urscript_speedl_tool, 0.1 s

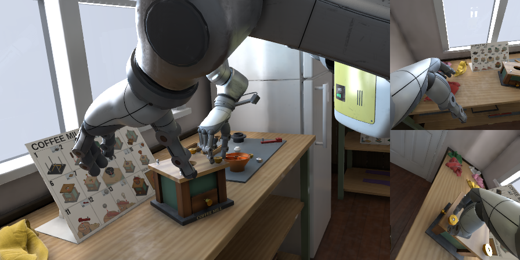R 43 315 987, 0 100 1, -72 0 -70, 19, tips 15 26 134, 16 76 135, 7 47 80, -11 44 71. L -75 131 425, 8 86 51, 94 10 -32, 104, tips 9 10 133, 25 -112 135, 6 -113 135, -11 -113 131. Base. Camera 473, -2 23 97, 100 8 0

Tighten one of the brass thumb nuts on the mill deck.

speedl(in_tool([0.000, 0.000, 0.000, 0.00, 0.00, 0.00]), a=5) # right
rq_move(224) # right
set_thumb([0.000, 0.000, 0.000]) # right
set_index([0.000, 0.000, 0.000]) # right
set_middle([0.000, 0.000, 0.000]) # right
set_ring([0.000, 0.000, 0.000]) # right
speedl(in_tool([0.000, 0.000, 0.000, 0.00, 0.00, 0.00]), a=5) # left
rq_move(0) # left
set_thumb([0.000, 0.000, 0.000]) # left
set_index([0.000, 0.000, 0.000]) # left
set_middle([0.000, 0.000, 0.000]) # left
set_ring([0.000, 0.000, 0.000]) # left
set_base([0.000, 0.000, 0.00])
